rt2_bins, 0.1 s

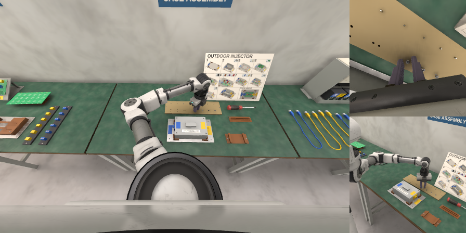R 725 -143 25, 0 0 -100, 67 -74 0, 19. Base. Head 0 55. Camera 242 0 630, 57 0 -82, 0 -100 0

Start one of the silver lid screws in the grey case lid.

0 128 128 128 128 128 128 244 128 128 128 128 128
